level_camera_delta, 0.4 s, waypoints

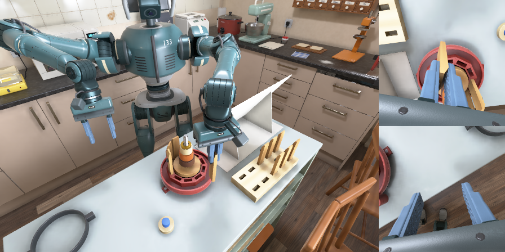R -289 414 468, 11 95 -29, -94 0 -35, 55. L 62 419 379, 0 100 0, -95 0 -30, 9. Base. Camera 617, -1 63 78, 100 2 0

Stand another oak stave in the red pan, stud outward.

R500500500 L406514527500434501491 B500500500
